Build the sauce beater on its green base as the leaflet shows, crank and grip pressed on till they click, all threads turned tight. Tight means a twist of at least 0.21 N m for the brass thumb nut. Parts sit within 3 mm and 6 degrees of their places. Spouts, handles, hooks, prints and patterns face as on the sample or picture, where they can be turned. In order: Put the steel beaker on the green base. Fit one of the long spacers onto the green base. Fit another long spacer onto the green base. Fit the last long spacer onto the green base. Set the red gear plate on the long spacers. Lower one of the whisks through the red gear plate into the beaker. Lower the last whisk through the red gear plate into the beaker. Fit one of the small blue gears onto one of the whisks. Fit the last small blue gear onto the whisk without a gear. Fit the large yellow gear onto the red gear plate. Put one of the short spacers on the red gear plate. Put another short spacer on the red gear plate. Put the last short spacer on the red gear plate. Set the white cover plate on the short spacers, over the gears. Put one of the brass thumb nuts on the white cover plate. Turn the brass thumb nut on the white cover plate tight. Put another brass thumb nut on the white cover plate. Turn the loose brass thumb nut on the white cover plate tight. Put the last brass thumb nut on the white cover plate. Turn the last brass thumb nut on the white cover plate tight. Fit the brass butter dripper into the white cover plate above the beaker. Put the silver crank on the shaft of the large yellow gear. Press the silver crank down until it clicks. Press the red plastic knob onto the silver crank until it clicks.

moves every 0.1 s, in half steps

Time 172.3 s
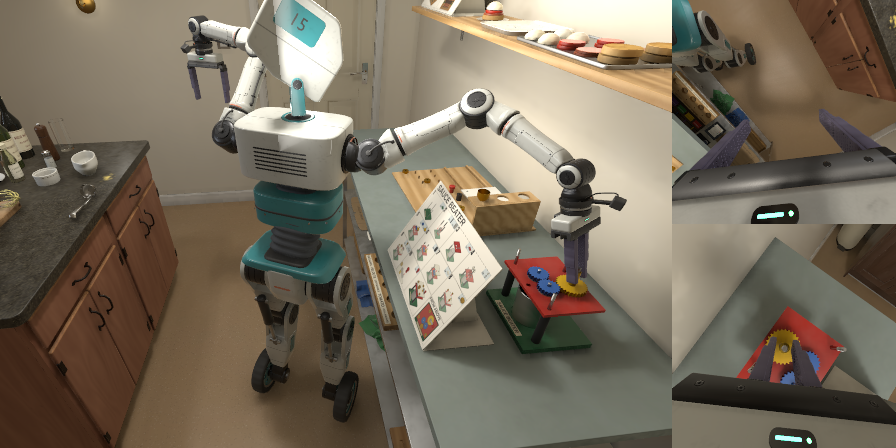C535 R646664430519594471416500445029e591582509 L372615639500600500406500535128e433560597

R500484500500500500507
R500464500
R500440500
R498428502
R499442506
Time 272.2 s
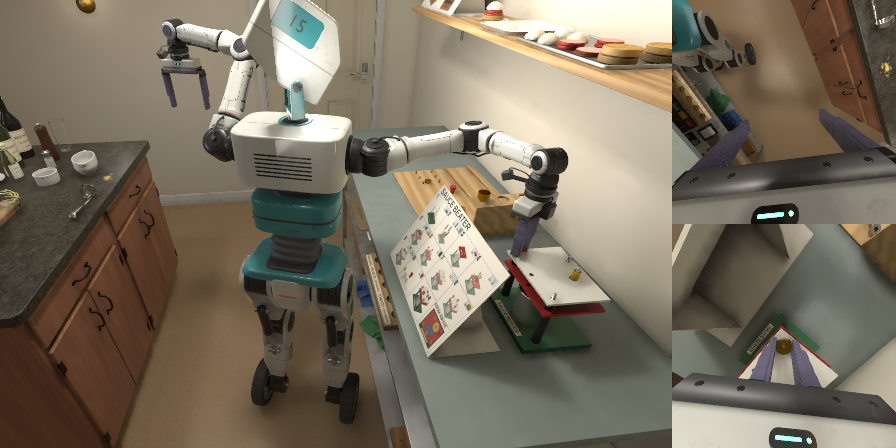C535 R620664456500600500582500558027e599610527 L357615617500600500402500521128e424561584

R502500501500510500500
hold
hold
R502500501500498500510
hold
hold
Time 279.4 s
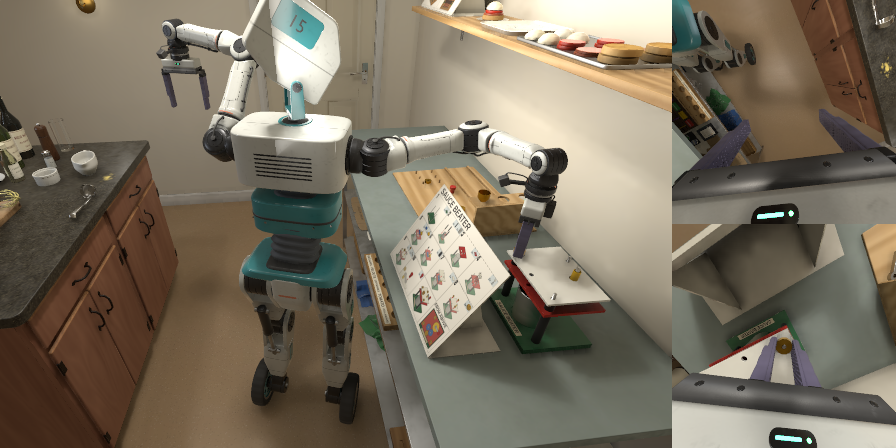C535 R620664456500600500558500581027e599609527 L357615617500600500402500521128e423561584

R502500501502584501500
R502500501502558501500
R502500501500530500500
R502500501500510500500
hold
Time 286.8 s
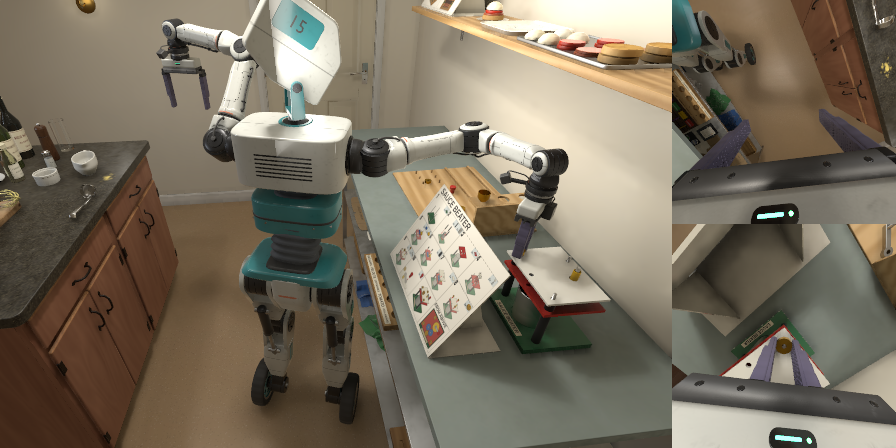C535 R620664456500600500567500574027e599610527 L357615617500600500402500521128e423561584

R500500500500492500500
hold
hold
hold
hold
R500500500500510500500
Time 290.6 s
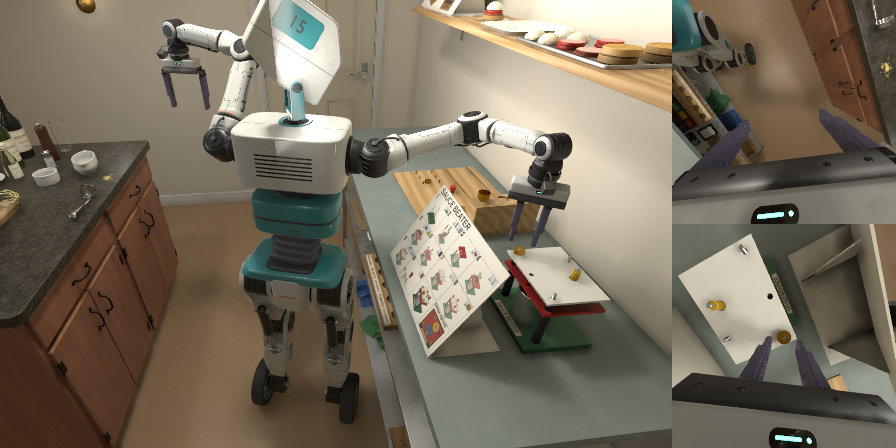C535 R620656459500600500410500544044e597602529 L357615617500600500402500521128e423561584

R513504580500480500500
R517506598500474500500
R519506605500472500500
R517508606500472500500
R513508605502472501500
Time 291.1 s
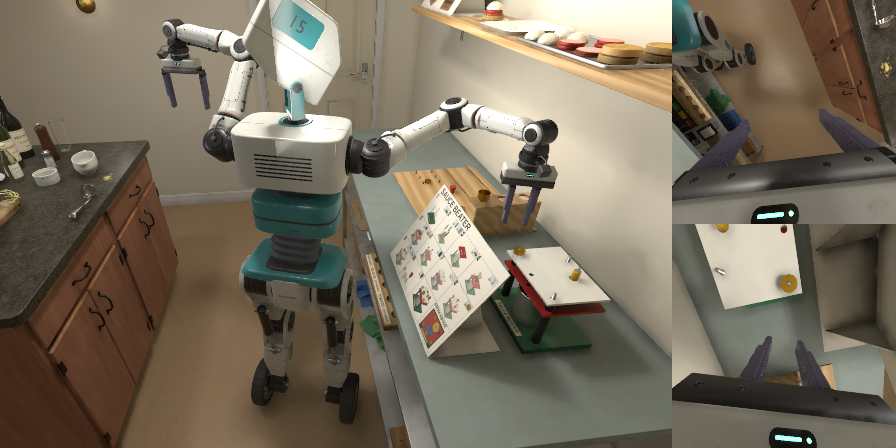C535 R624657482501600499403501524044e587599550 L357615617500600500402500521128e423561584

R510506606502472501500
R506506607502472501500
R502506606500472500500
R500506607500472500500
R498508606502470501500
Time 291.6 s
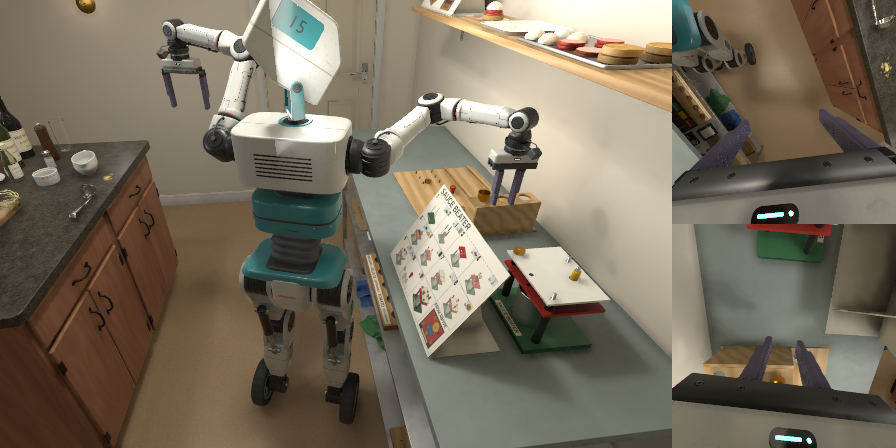C535 R626659512501600499400501497044e572601567 L357615617500600500402500521128e423561584

R496508606502470501500
R496506606500472500500
R496506606500472500500
R494510605502472501500
R492516604502472501500
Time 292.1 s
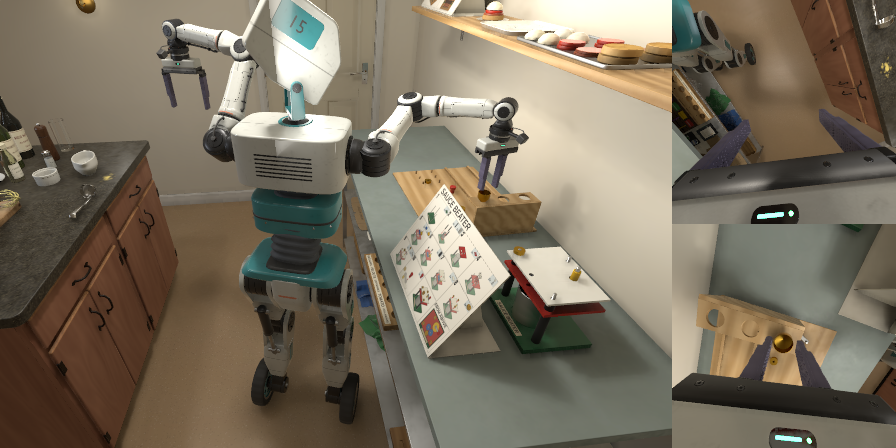C535 R625661544500600500406500467044e558603578 L357615617500600500402500521128e423561584

R488520603502472501500
R484524602502472501500
R481530599500472500500
R479536598500472500500
R476540595502474501500
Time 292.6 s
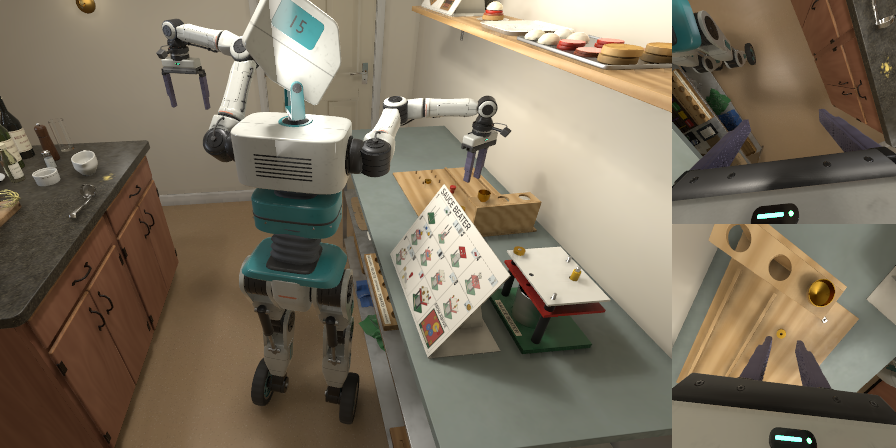C535 R620669572500600499418500442044e546608583 L357615617500600500402500521128e423561584

R474542595502474501500
R474542595503474499500
R470542593503474499500
R469542591500474500500
R467542590500474500500
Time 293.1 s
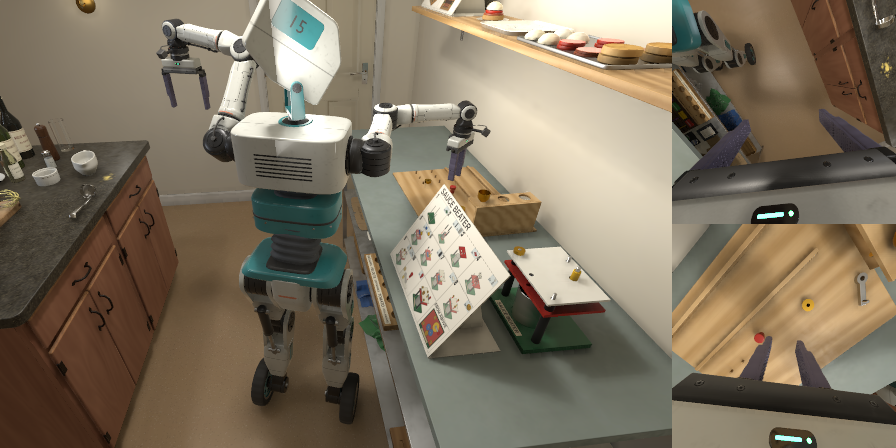C535 R612681599500600499435500424044e538615586 L357615617500600500402500521128e423561584

R465542590502474501500
R461544590502474501500
R461542589503476499500
R463542585503476499500
R464540581502476501500
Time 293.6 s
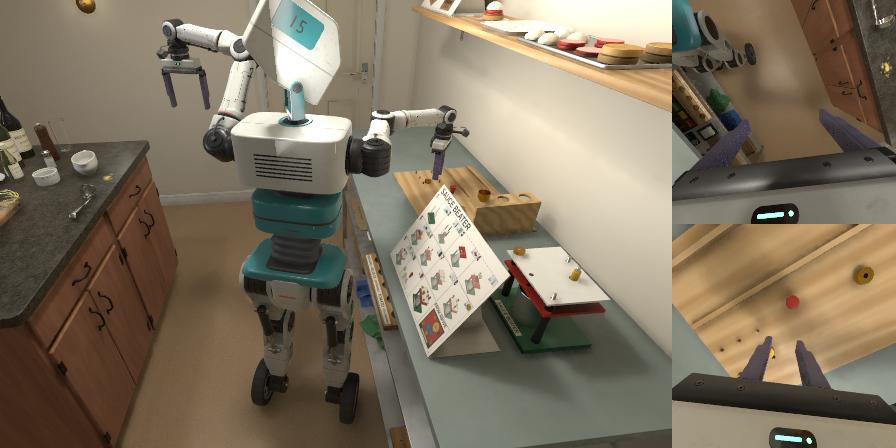C535 R602693623500600500456500410044e537621586 L357615617500600500402500521128e423561584

R472530561500482500500
R484518539500490500500
R494508519502496501500
hold
hold
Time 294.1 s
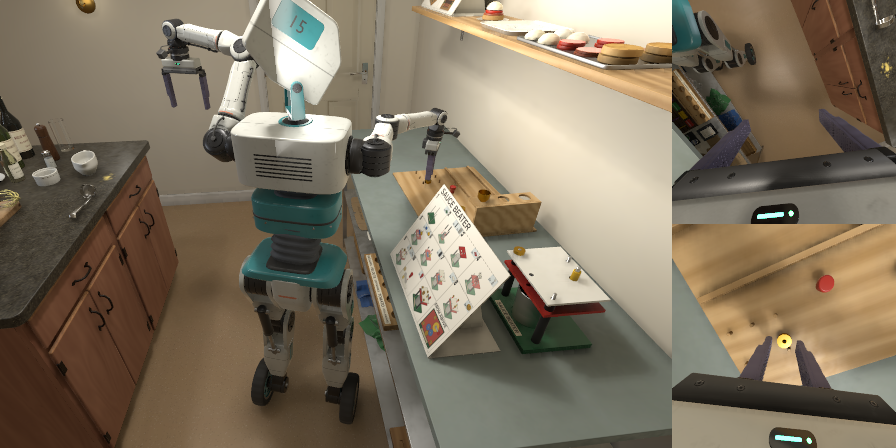C535 R598698633500600500465500406044e540624585 L357615617500600500402500521128e423561584

hold
R500500500
hold
R500508500
R500520500
R501530498
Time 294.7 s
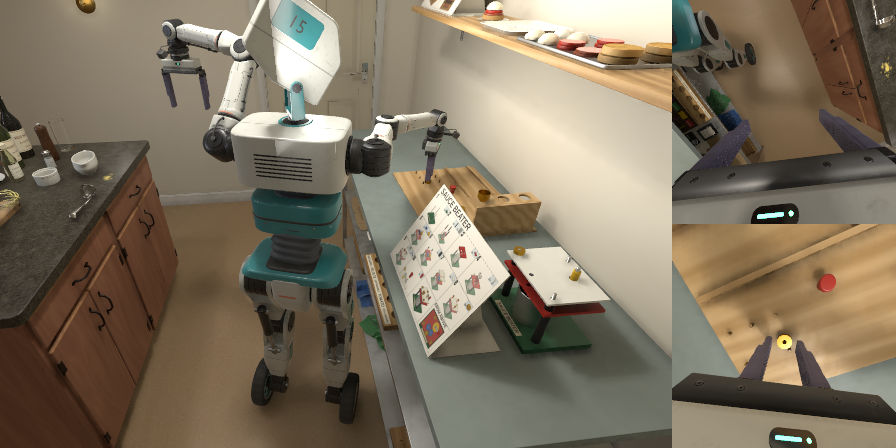C535 R597700633500600500465500406044e540625585 L357615617500600500402500521128e423561584

R499532497
R498524499
R499510502
hold
hold
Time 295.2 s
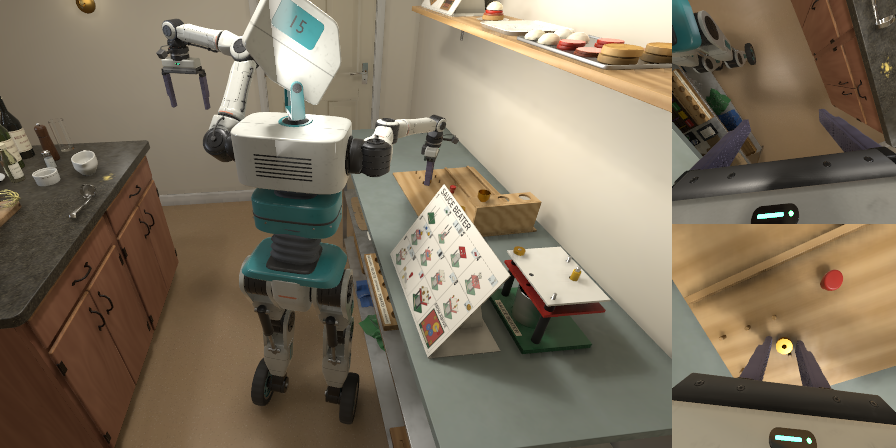C535 R597705633500600500465500406044e541627585 L357615617500600500402500521128e423561584

R500500500501500498460
R500500500501500498460
R500500500500500500460
hold
R500500500500500500468
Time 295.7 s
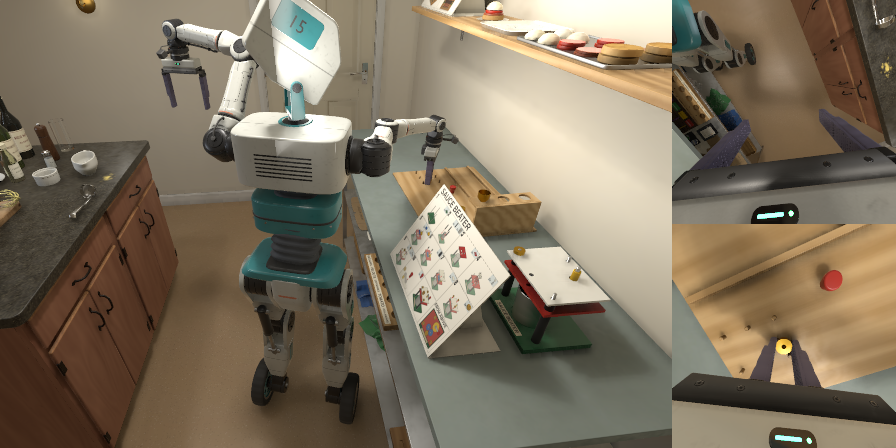C535 R598705633500600500465500407027e540627585 L357615617500600500402500521128e423561584

hold
hold
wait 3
R501484498
R504466493
R518454476
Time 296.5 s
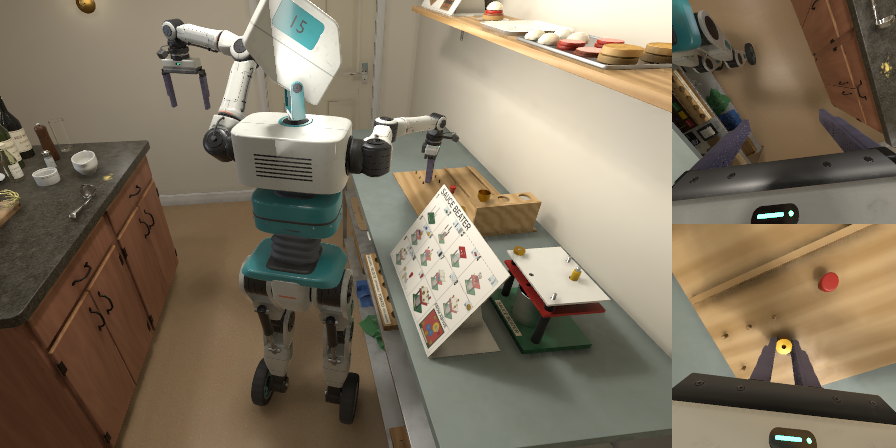C535 R598701632500600500465501406027e539625585 L357615617500600500402500521128e423561584

R533452454
R546454435
R554458423
R557458419
R557458419
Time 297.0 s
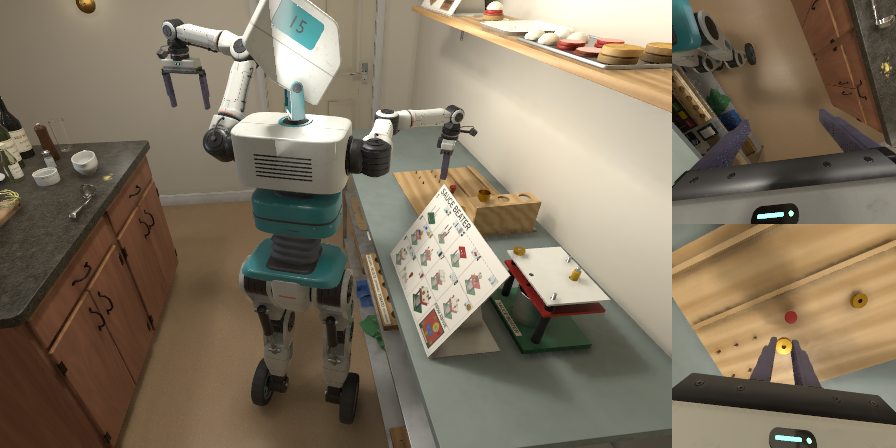C535 R610689615500600501465501406027e541619585 L357615617500600500402500521128e423561584

R551458418
R549460413
R543460411
R539460410
R533458408498502499500
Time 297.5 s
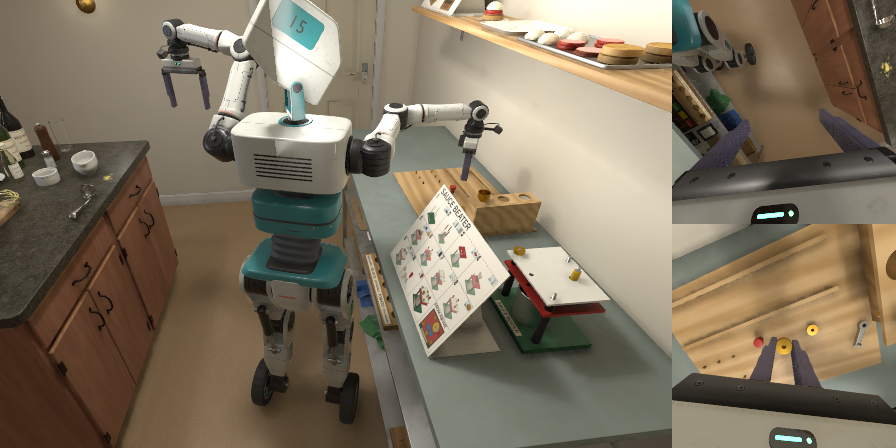C535 R623677590501600501465501406027e548613583 L357615617500600500402500521128e423561584

R528460406
R528460406
R526462403
R522464404
R519466401
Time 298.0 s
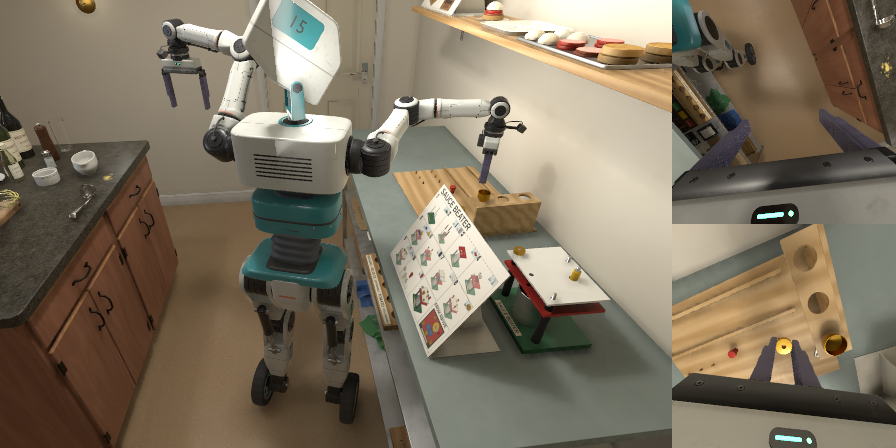C535 R631667564501600500464500407027e557606579 L357615617500600500402500521128e423561584

R511470401500502500500
R503474398
R497478396
R491484396
R487488395e533496477
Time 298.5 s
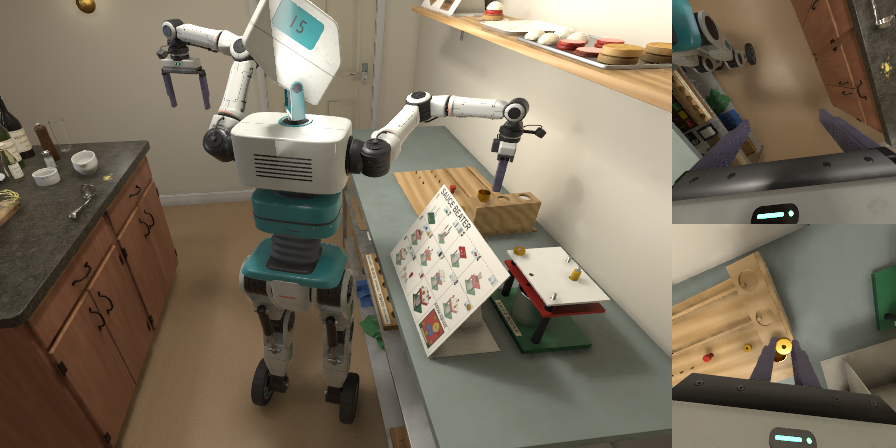C535 R631660535501600501463501407027e566601572 L357615617500600500402500521128e423561584

R483488396e536494472
R480488397
R478488397497502501500
R472488397
R467488399
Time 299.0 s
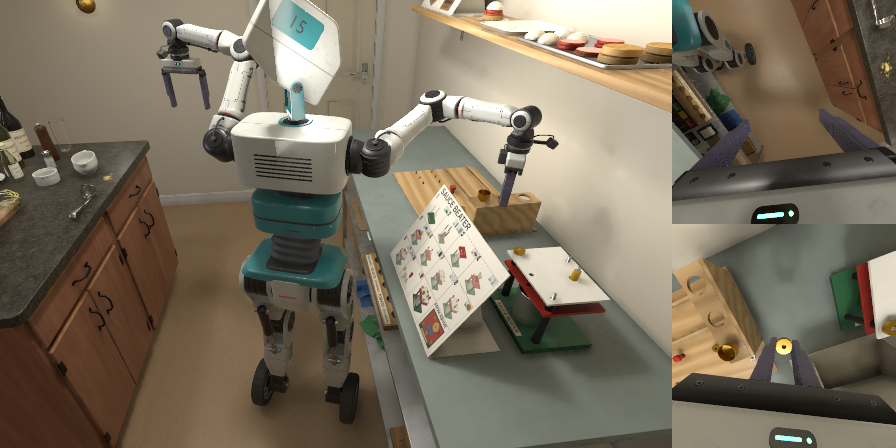C535 R625656506500600500462500407027e576597563 L357615617500600500402500521128e423561584

R462488402500500500500
R457488405
R454488406
R454488406
R455490410
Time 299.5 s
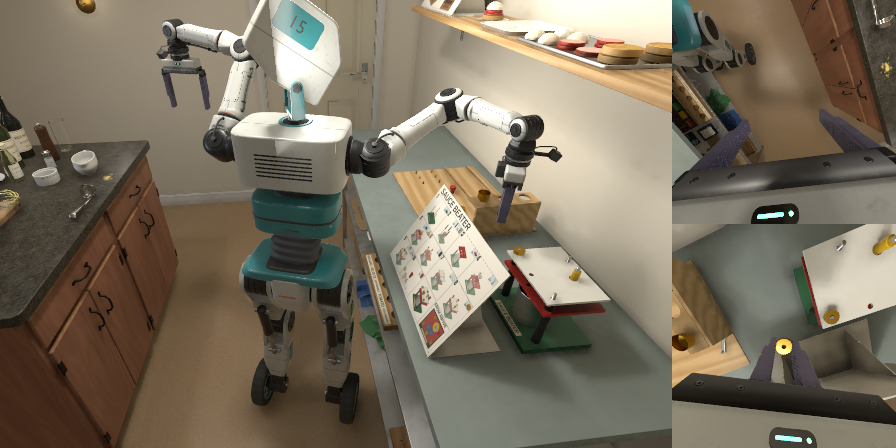C535 R613653479500600501462501407027e586592549 L357615617500600500402500521128e423561584

R458492420e530498445
R471496445498502499500
R484502470
R493502487
R499502496499500502500
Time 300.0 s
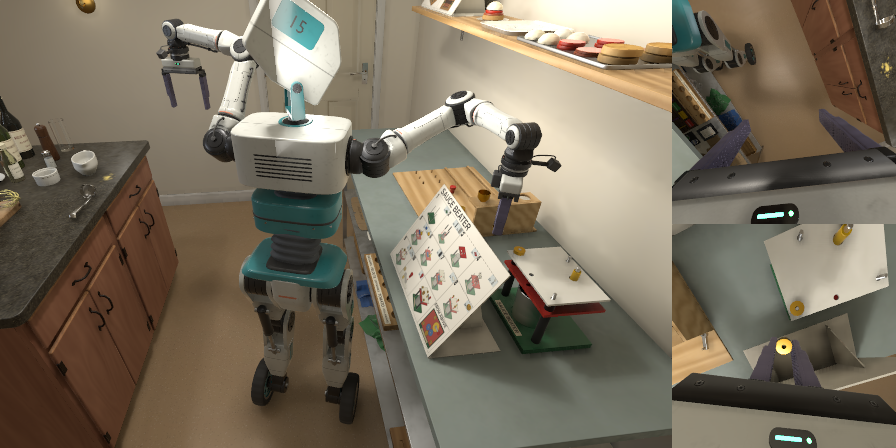C535 R606652466501600500462500408027e590592539 L357615617500600500402500521128e423561584

hold
hold
B500500501
B500500510
B500500525
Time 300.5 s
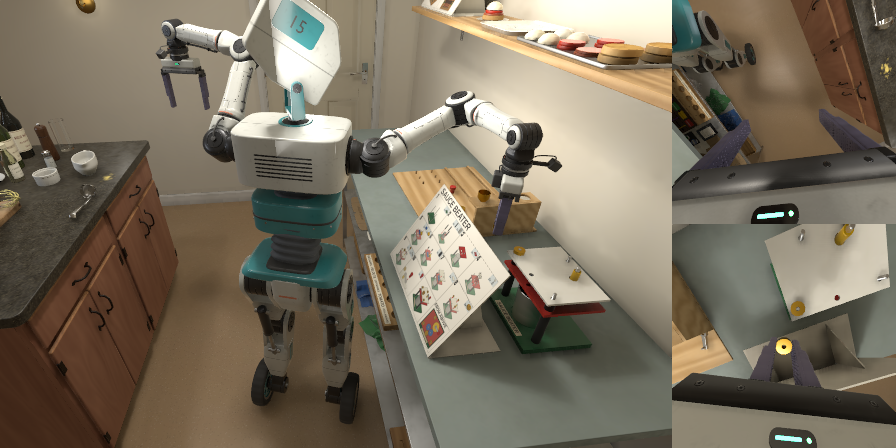C535 R607653467500600500463500407027e590592540 L356615616500600500402500520128e423561584

R499498504 L498500499 B500500542
R499498504 L496500499 B500500554
B500500561
R500500500 B500500563
B500500559
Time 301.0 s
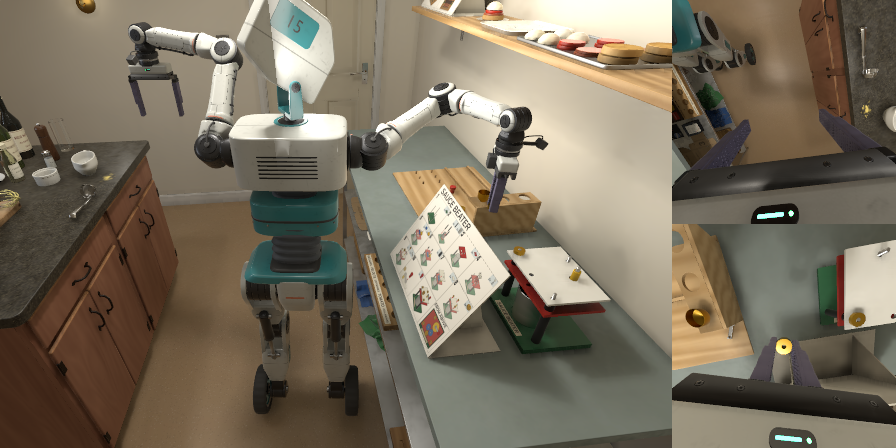C535 R612653498500600500482500402027e581592566 L336615592500600500400500500128e408561574

B500500548
B500500533
B500500516
R502500497 L503500502 B494500504
B480500499
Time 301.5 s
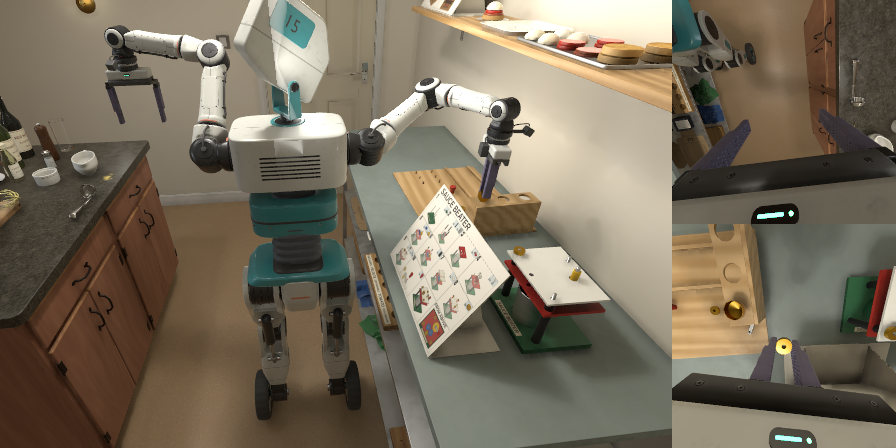C535 R613653514500600499493499400027e574592578 L328615577500600500401500489128e402561567

R501500496503500500500 B465500499
B455500500
B453500501
B459500501
B472500500
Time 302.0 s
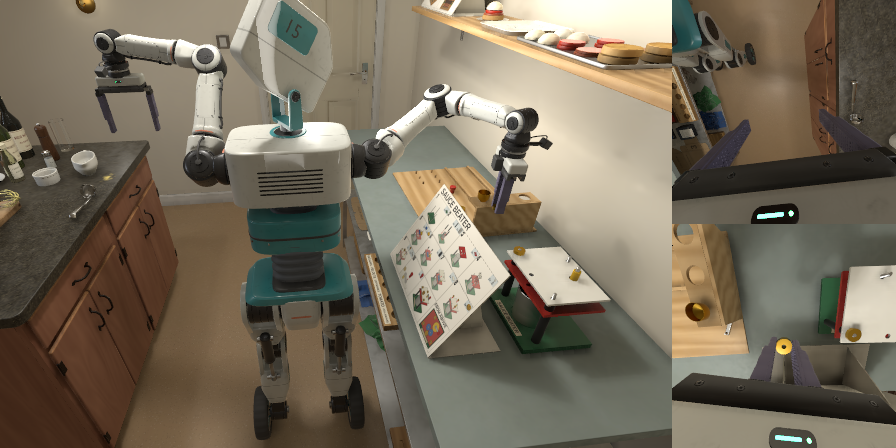C535 R615653491500600501493501400027e577592555 L331614554500600500401500489128e404561545

B489500499
R499500504497500500500 B500500490
B503500474
L502500504 B501500456
R502500494 B500500444
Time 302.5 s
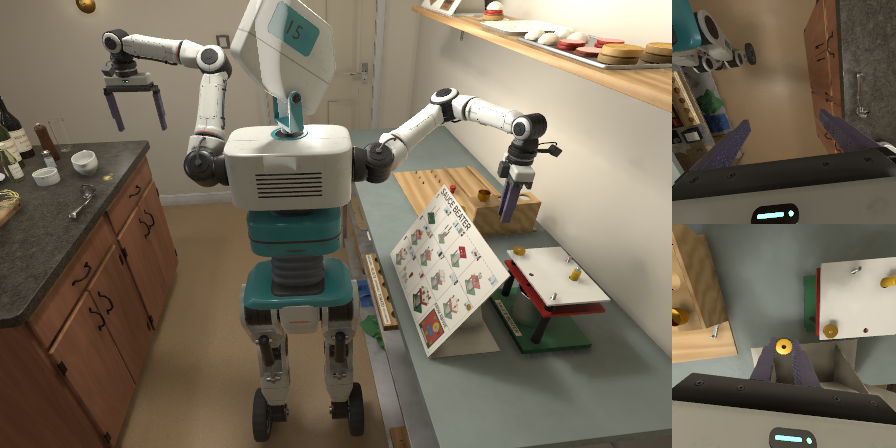C535 R615652478500600499486499401027e582592545 L337615562500600500400500496128e409561547

B499500439
B499500441
B500500449
B500500463
R499500502 B500500481
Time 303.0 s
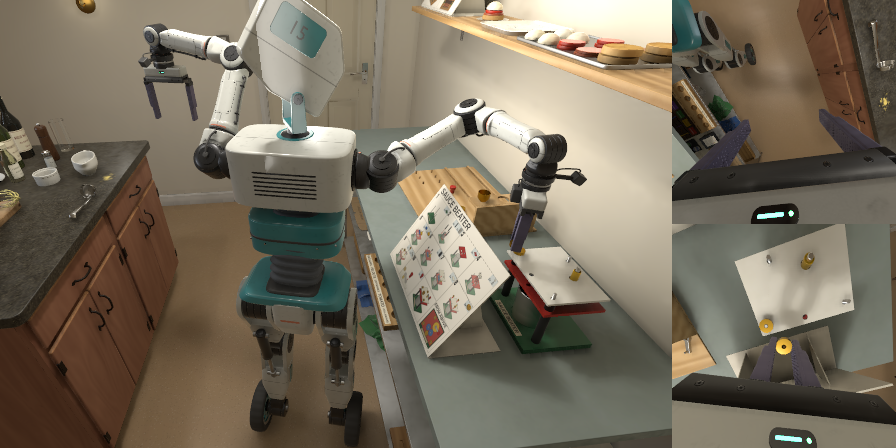C535 R611653447500600500466500406027e592592519 L355615586500600500401500517128e423561557

hold
R499498504 L496502499
hold
hold
hold
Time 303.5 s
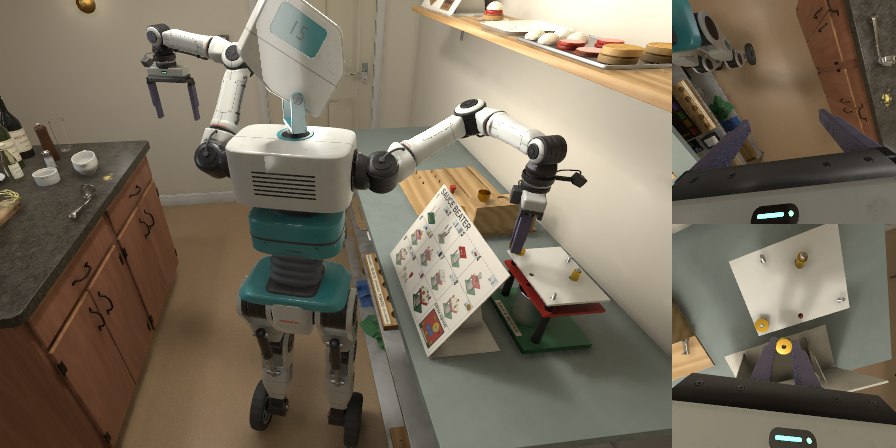C535 R611653446500600500465500406027e592592519 L356615587500600500402500517128e423561557

hold
R501500498
R505498485500504500500
R511496464500508500500
R521504435500512500500
R529516415500516500500
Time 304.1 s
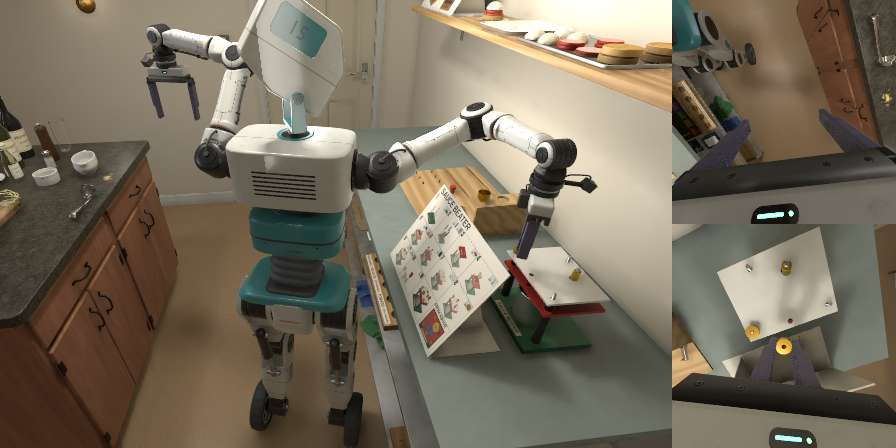C535 R613652438500600500460500408027e596593510 L356615587500600500402500517128e423561557

R532522405500520500500
R531520407499520497500
R523514430499514497500
R513510458499508497500
R507504479
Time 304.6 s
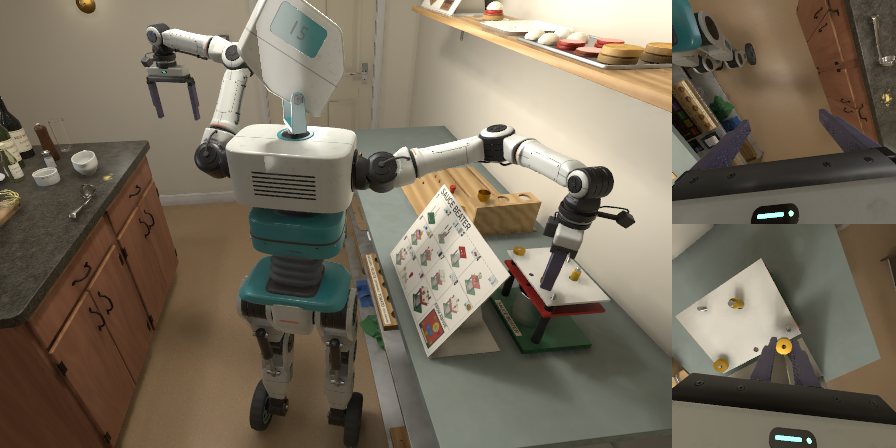C535 R620657418499600501448501415027e602600489 L356615587500600500402500517128e423561557

R503500491498502499500
hold
hold
hold
R511504493
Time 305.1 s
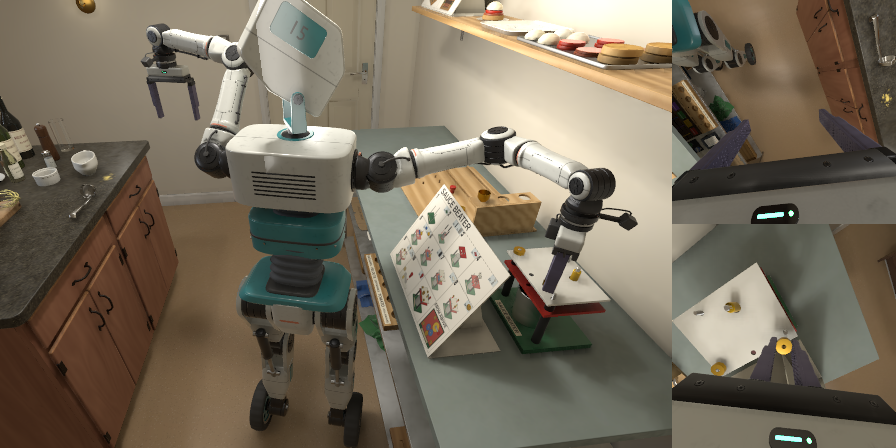C535 R621657416500600500446500416027e602600488 L356615587500600500402500517128e423561557

R522508487
R517514487
R510516491
R505516498
R502514501
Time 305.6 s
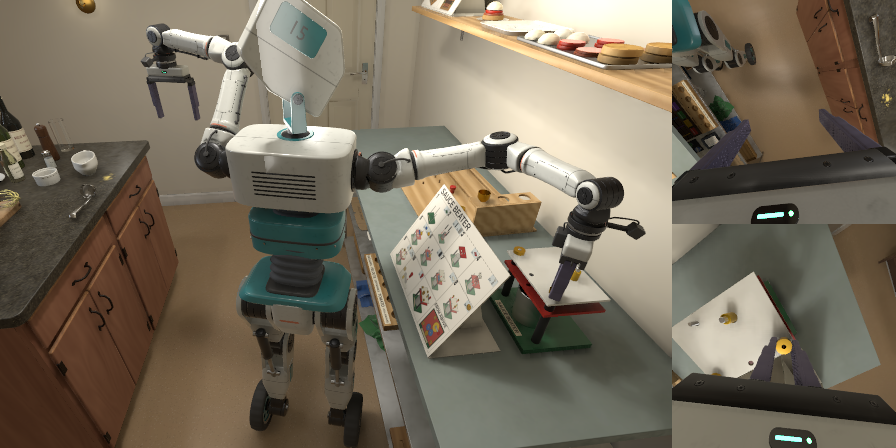C535 R624662414500600500446500416027e603602485 L356615587500600500402500517128e423561557

R500512500
R500510500
hold
hold
hold
R500502500500546500500
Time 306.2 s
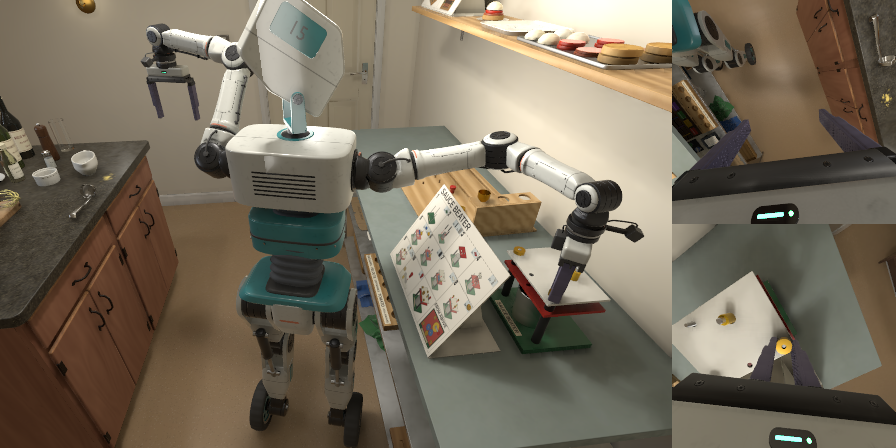C535 R624663414500600500446500416027e603602485 L356615587500600500402500517128e423561557

R500502500500592500500
R500502500500608500500
R500502500500608500500
R500502500500608500500
R500502500500608500500
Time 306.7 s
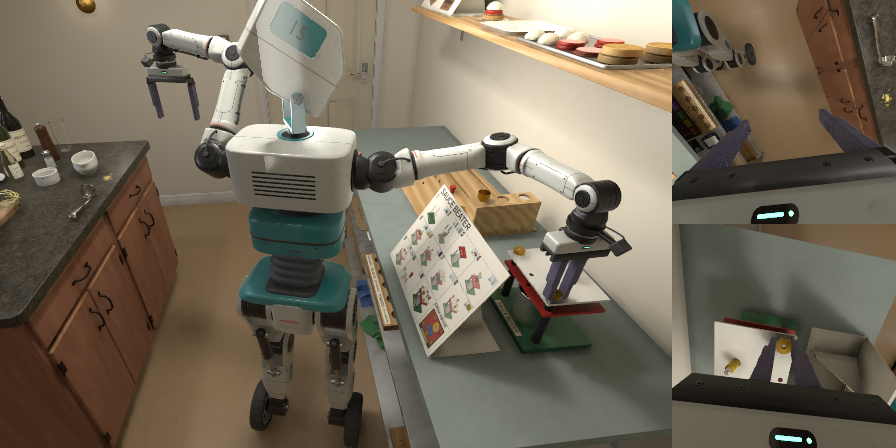C535 R624663414500600500400500496027e603603485 L356615587500600500402500517128e423561557

R500502500500608500500
R500502500502608501500
R500502500502610501500
R500502500499610502500
R500502500499608502500
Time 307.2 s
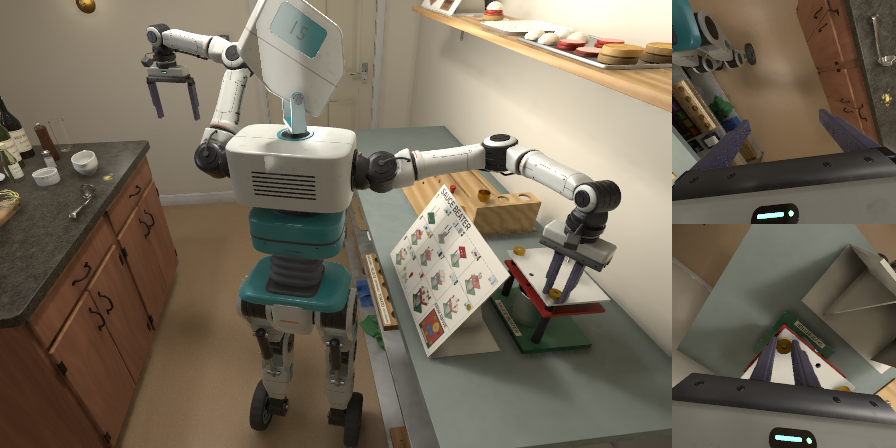C535 R624663414500600500446500584027e603604486 L356615587500600500402500517128e423561557

R500502500502608501500
R500502500502608501500
R500502500502608501500
R500502500502608501500
R500502500502606501500
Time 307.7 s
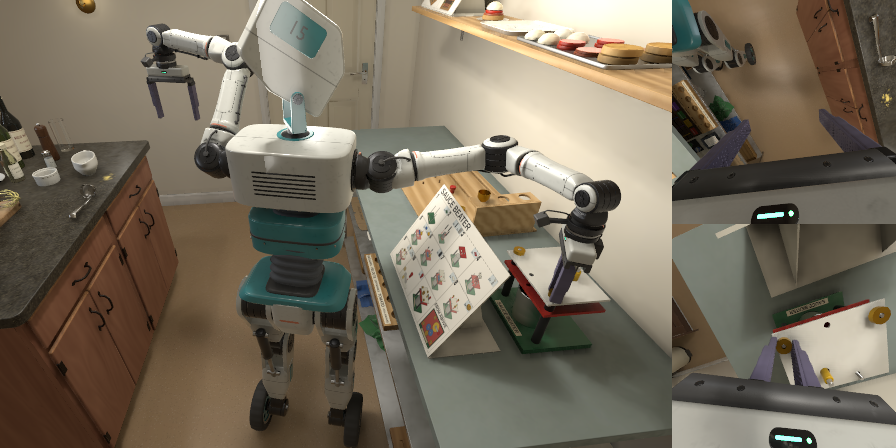C535 R624663414500600500545500589027e603605485 L356615587500600500402500517128e423561557

R500502500502592501500
R500502500502570501500
R500502500500540500500
hold
hold
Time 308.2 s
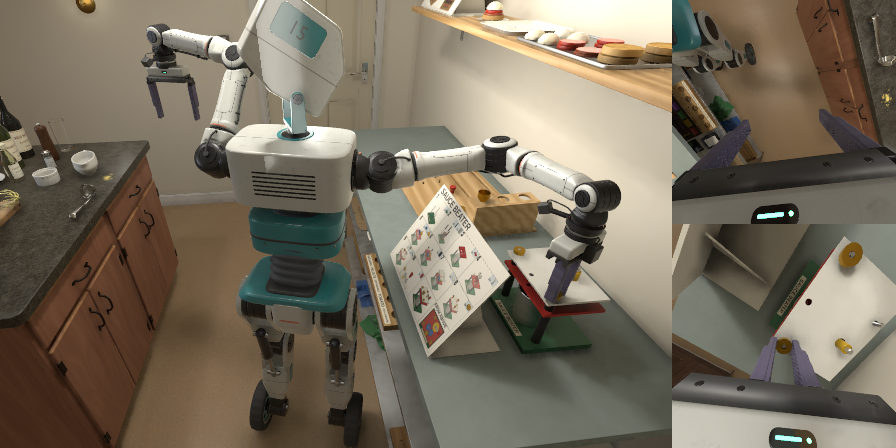C535 R624663414500600499585500553027e603606486 L356615587500600500402500517128e423561557

hold
R500502500502500501510
hold
hold
hold
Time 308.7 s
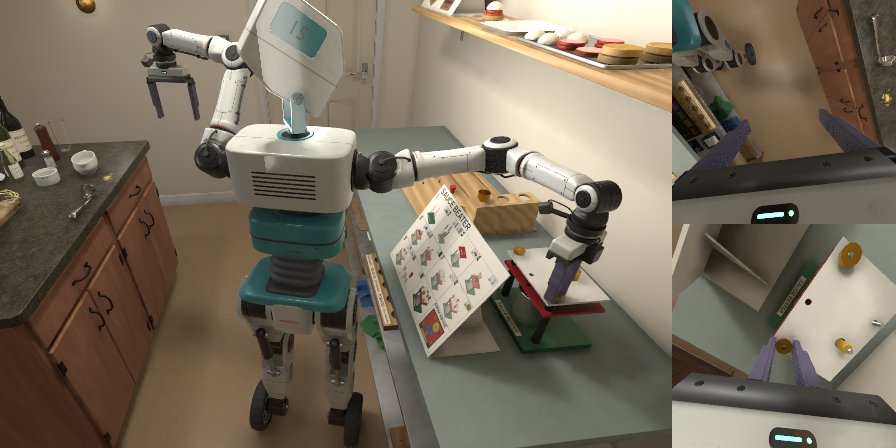C535 R624663414500600500585500553037e603606485 L356615587500600500402500517128e423561557

hold
hold
R500500500500476500500
R500500500500434500500
R500500500500404500500
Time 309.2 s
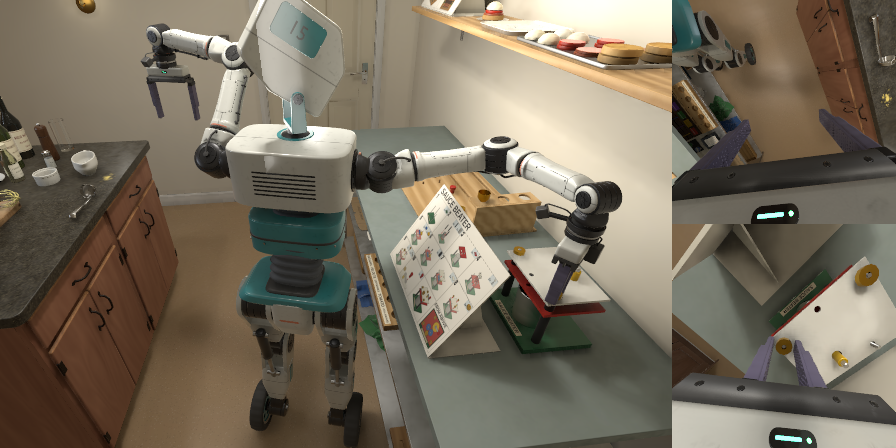C535 R624663414500600500563500578037e603606485 L356615587500600500402500517128e423561557

R500500500500396500500
R500500500501396498500
R502498501501396498500
R500500500498396499500
R500500500498396499500
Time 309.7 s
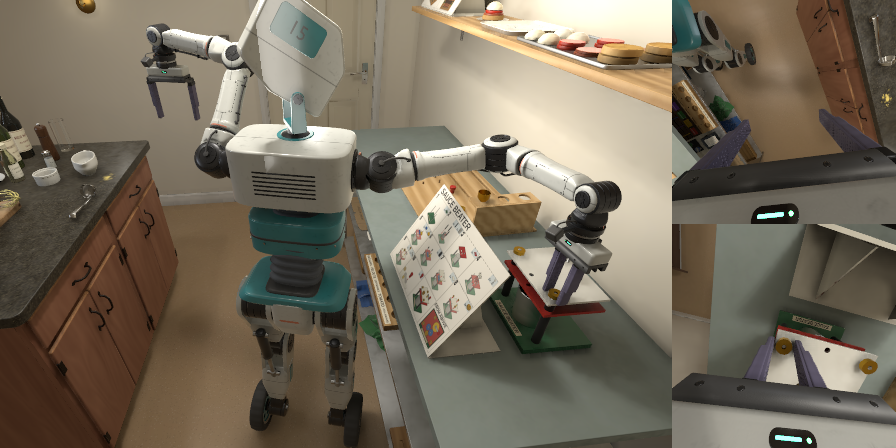C535 R624663414500600500468500595037e603605485 L356615587500600500402500517128e423561557

R500500500500396500500
R501500498500396500500
R500500500500396500500
R500500500500396500500
R500500500500396500500
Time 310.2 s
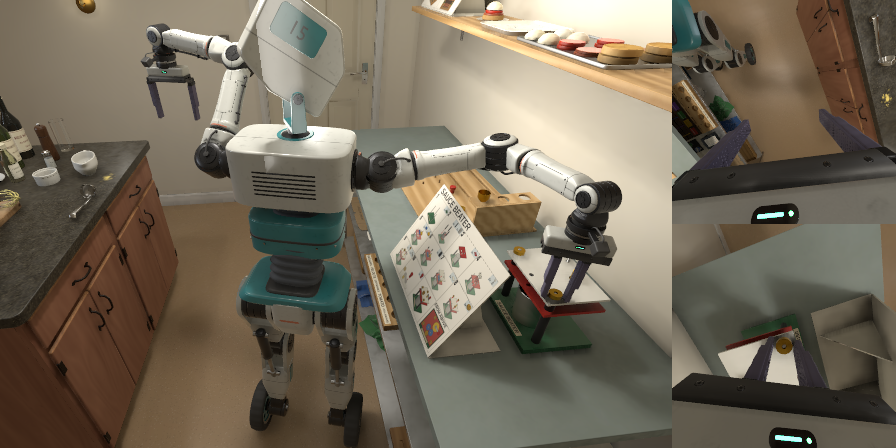C535 R624663414500600500403500525037e603604485 L356615587500600500402500517128e423561557

R500500500500396500500
R500500500500396500500
R500500500501396498500e500502500
R500500500501396498500
R500500500500396500500
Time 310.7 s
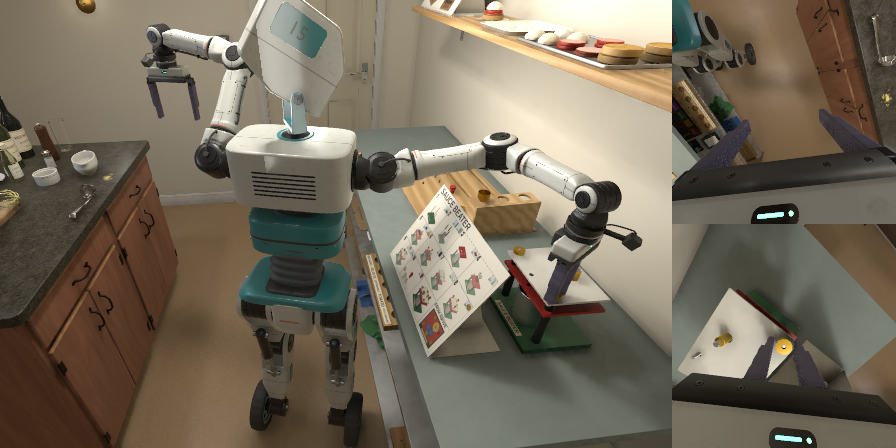C535 R624663414500600500427500432037e603603485 L356615587500600500402500517128e423561557

R500500500500396500500
R500500500500396500500
R500500500500396500500
R500500500500396500500
R500500500500396500500
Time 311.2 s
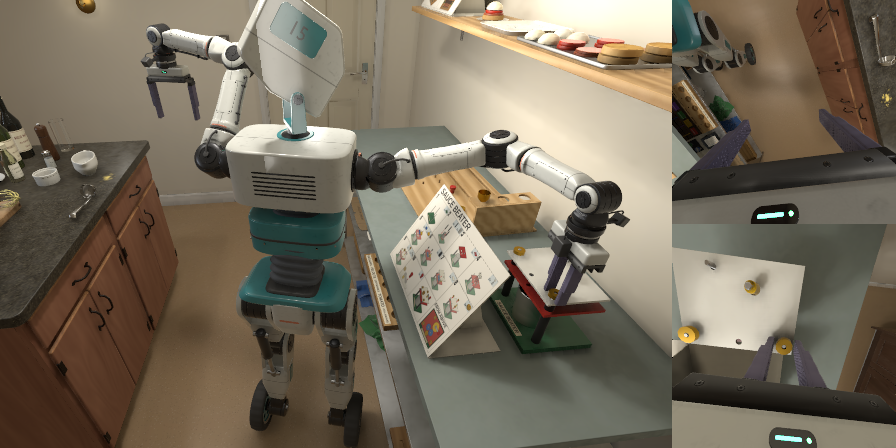C535 R624663414500600500518500402037e602602485 L356615587500600500402500517128e423561557

R500500500500396500500
R500500500501396498500
R500500500501396498500
R500500500500396500500
R500500500499396502500
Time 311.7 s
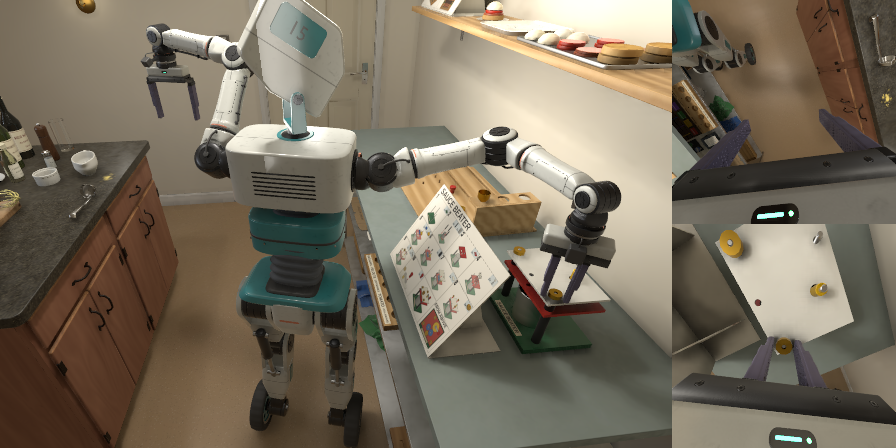C535 R624663414500600500592500462037e602599485 L356615587500600500402500517128e423561557

R500500500500420500500
R500500500500462500500
hold
hold
R500500500500500500463
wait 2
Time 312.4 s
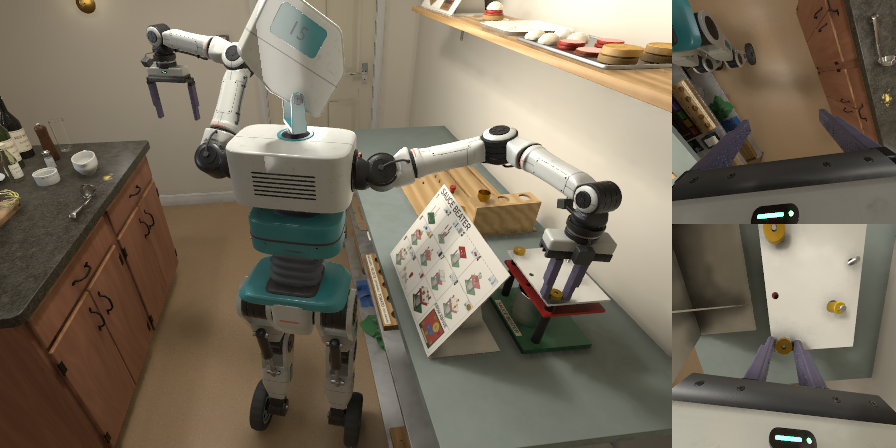C535 R624663414500600500599500488037e602599485 L356615587500600500402500517128e423561557

hold
hold
hold
R500500500500508500500
R500500500500548500500
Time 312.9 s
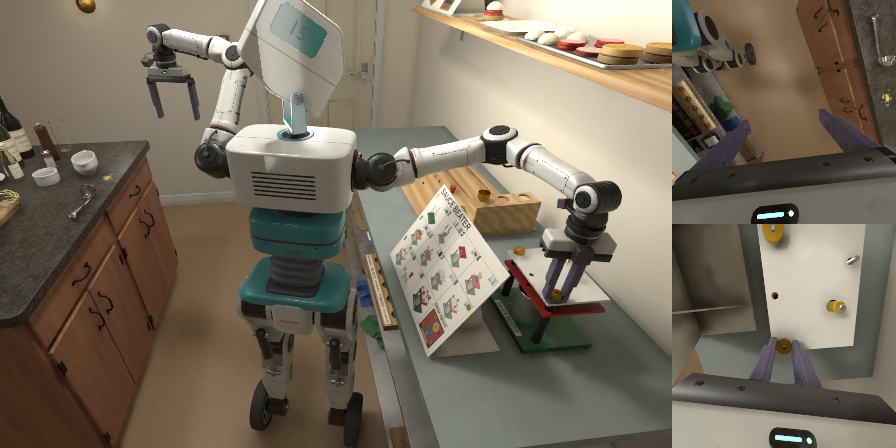C535 R624663414500600500599500485028e602599485 L356615587500600500402500517128e423561557

R500500500500588500500
R500500500500604500500
R500500500500608500500
R500500500500608500500
R500500500500608500500
